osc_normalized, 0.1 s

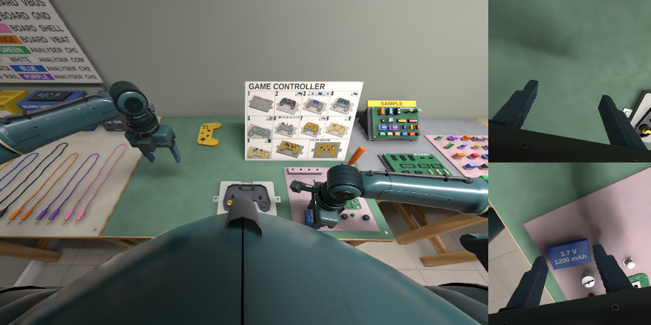R 289 -217 25, 0 -1 -100, 98 -19 0, 56. L 447 256 129, 0 0 -100, -1 -100 0, 75. Base. Head 0 52. Camera 105 0 535, 62 0 -78, -1 -100 0

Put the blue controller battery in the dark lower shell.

[-0.002, 0.000, -0.021, 0.000, 0.000, 0.000, -0.02, 0.000, 0.000, 0.000, 0.000, 0.000, 0.000, -0.37, 0.000, 0.000, 0.000, 0.000, 0.000]
